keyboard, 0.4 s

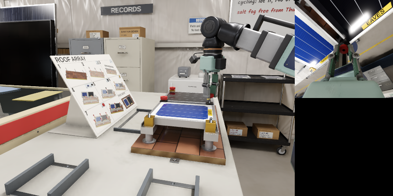R 228 148 732, 0 100 0, 83 0 56, 25. Base. Camera 1157, 0 22 98, 100 0 0

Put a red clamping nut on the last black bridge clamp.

> f7 x9
